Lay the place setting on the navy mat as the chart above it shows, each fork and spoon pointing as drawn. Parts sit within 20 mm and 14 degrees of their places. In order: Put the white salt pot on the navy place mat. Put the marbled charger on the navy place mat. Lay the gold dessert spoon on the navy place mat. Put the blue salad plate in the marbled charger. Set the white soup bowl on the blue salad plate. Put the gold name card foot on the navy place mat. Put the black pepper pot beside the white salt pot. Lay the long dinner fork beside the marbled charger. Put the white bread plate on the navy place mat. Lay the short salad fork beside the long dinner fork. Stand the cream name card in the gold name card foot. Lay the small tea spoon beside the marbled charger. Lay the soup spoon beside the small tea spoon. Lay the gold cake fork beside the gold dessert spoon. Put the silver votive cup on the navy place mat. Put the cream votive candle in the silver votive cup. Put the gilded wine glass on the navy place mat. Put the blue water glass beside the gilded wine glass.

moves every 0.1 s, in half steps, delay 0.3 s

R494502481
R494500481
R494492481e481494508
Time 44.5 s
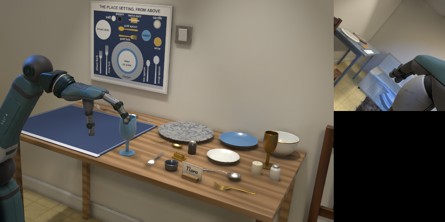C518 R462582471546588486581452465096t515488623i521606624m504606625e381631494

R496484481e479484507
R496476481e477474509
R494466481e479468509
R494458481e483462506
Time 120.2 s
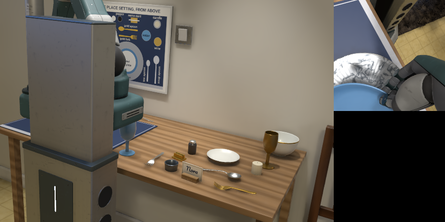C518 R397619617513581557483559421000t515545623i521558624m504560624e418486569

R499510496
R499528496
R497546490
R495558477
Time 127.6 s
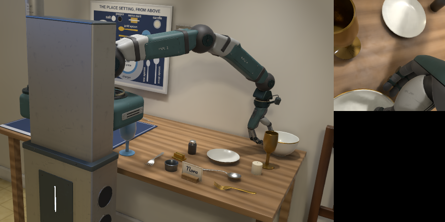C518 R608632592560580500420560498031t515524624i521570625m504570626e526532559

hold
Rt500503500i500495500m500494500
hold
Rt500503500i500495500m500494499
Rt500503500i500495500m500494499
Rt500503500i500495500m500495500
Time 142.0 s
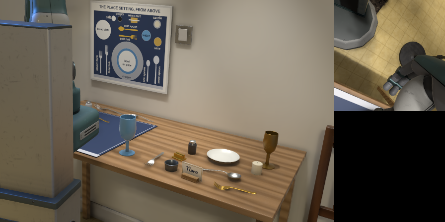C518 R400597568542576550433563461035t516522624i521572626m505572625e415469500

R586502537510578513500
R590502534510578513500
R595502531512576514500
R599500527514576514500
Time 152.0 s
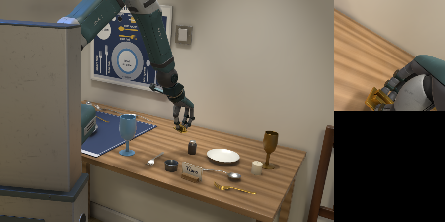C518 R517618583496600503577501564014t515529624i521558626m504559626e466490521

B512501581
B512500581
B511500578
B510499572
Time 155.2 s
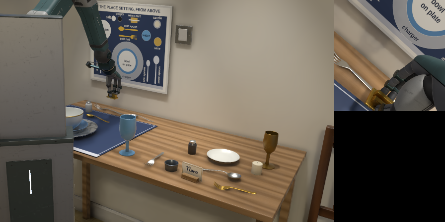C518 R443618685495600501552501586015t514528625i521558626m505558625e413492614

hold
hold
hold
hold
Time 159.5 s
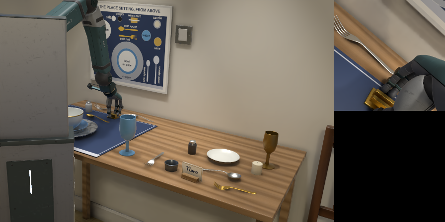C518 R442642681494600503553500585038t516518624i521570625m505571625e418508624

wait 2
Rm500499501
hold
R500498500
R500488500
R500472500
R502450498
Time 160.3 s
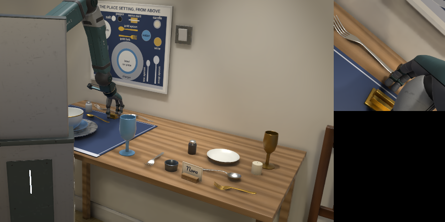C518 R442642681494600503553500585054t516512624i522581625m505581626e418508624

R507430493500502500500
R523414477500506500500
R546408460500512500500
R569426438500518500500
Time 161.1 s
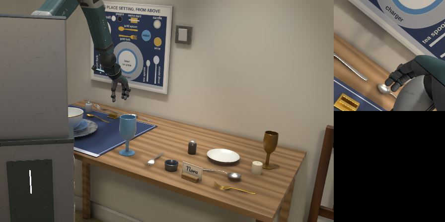C518 R451618673495600504561500580054t516512624i522581625m505581626e416489608

R595502404496526497500
R595500404496526497500
R595500404498526498500
R596502402496526497500
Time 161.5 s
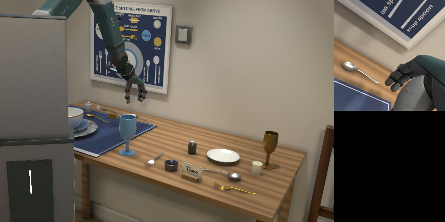C518 R471615654497600504574500567054t516512624i522581625m505581626e424486598

R594502399496524499500
R592502397496524499500
R590500397498524498500
R588500395498524498500
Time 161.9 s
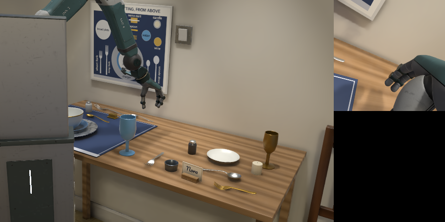C518 R493615631498600503587500549054t516512624i522581625m505581626e434487587

R586502394498522498500
R584502394498522498500
R581506392498522500500
R572526400498520500500
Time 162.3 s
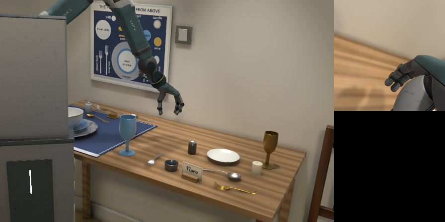C518 R510615613499600502594500535054t516512624i522581625m505581626e440489580

R560546415498516498500
R535552446498510498500
R513546476
R503528490
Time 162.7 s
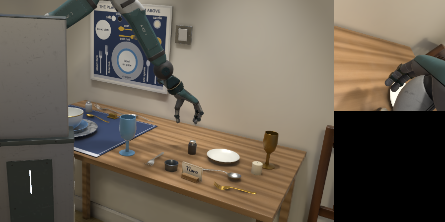C518 R527617591499600501598500519054t516512624i521581625m505581626e448495571

hold
hold
R500500500
R500502500
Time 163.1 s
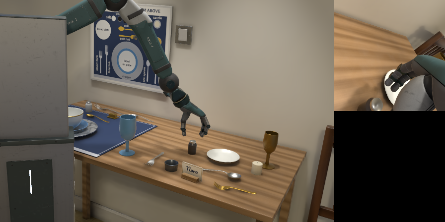C518 R532627584500600500599500515054t516512624i521581625m505581626e454502569

R500516500
R500530500
R500540500
R500542500
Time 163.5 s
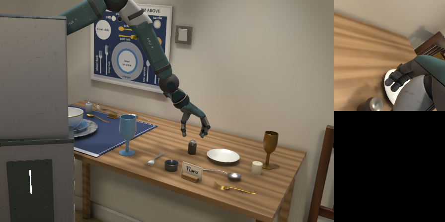C518 R532628584500600500599500515054t516512624i521581625m505581626e455503569

R498536500
R498522500
R500510500
hold
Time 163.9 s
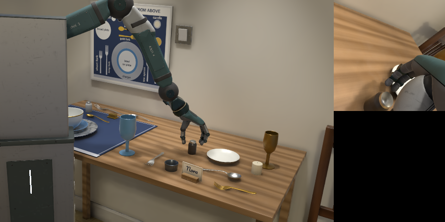C518 R532636584500600500599500515054t516512624i521581625m505581626e458508569

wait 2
Rt500505500i500495500m500495500
hold
Rt499505500i500495500m500495500
Rt499504500i500496500m500495500
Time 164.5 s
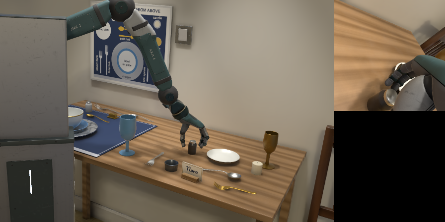C518 R532638584500600500599500515054t516512624i521581625m505581626e459510569

Rt500504500i500496500m500495500
Rt500504500i500496500m500494500
Rt500504500i500496500m500494500
Rt500504500i500496500m500494500
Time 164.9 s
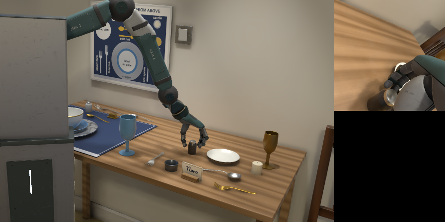C518 R532638584500600500599500515041t515518624i521575625m505574626e459510569

Rt500504500i500496500m500494500
Rt500505500i500496500m500497500
Rt500499500i500496500m500500499
Rt500499500i500496500
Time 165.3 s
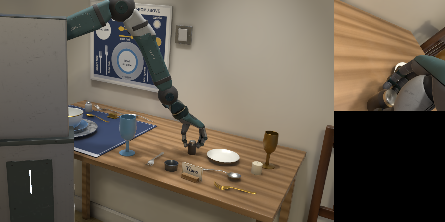C518 R532638584500600500599500515031t515522624i521570625m505568626e459510569

Rt500505499i500499500m500497499
Rt501513498i499497499m500495499
Rt501518496i499494498m500493499
Rt501518496i499491498m500493498
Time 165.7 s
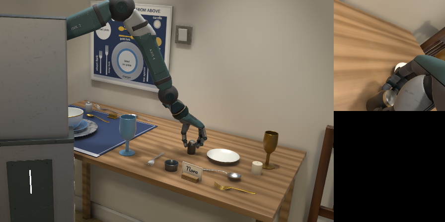C518 R532638584500600500599500515029t515521625i521566625m505567625e459510569

R500492500i500491497m500492497
R500480500
R498462502
R496440503
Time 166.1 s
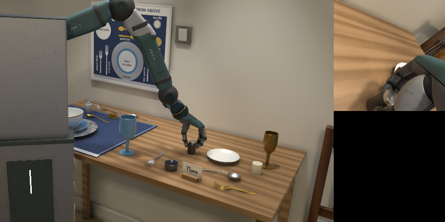C518 R532638584500600500599500515026t516525625i521566625m504566626e459510569

R482422518500496502500
R460410541500490500500
R437424562500486500500
R419450578500482502500
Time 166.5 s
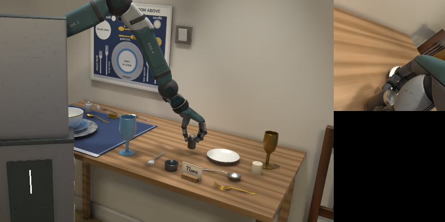C518 R532630584500600500599500515026t516525625i521566625m504565626e455504569

R412474587500478502500
R409490593500476500500
R405498594500474500500
R405502596500474502500
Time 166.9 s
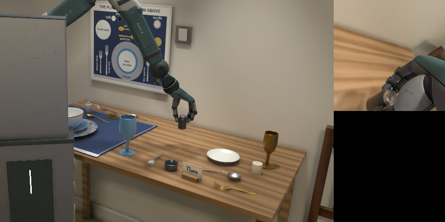C518 R519614596500600500597500525026t516525625i521566625m504565626e443490573

R405502596500474502500
R405502596502472500500
R405500596502472500500
R404500598500470502500
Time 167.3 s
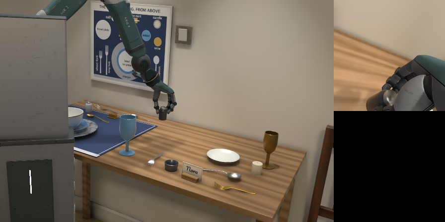C518 R499613615500600500591500542026t516525625i521566625m504565626e434485581

R402502598500468502500
R402502598500470500500
R402500598502470500500
R402500598502470500500
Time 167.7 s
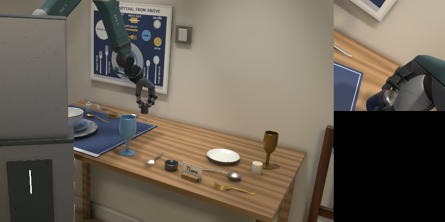C518 R479613635500600500579500561026t516525625i521566625m504565626e426483589

R402500598500470502500
R400500598500470502500
R401502596502470500500
R401502596502472500500t499517495i499492498
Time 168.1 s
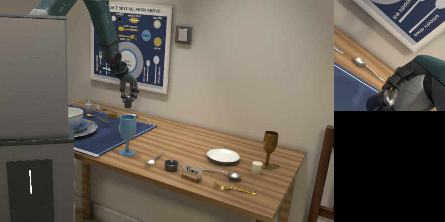C518 R457613657500600500561500579026t516525625i521566625m504565626e416483600

R401508594500472502500
R401518594500474500500
R412540585502478500500
R428570569502482500500
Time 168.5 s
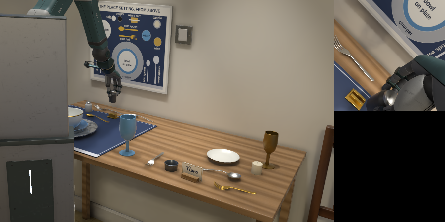C518 R439613674500600500545500589026t515525625i521566625m504565626e409485607

R450582546502488500500
R473572523
R489548509
R496520501
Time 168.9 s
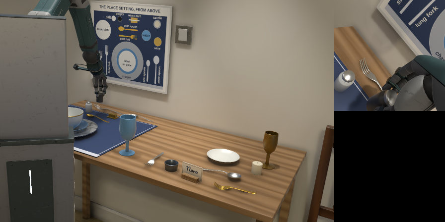C518 R421624692500600499528500596026t515525624i521566625m504566626e403497622

R498504500500500500500
R498500500
hold
R500504502
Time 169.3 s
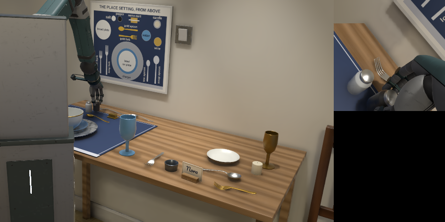C518 R418633694500600500527500596026t515525624i521566625m504566626e403502626

R500514500
R500518500
R500518500
R500512500t501516496m500491497
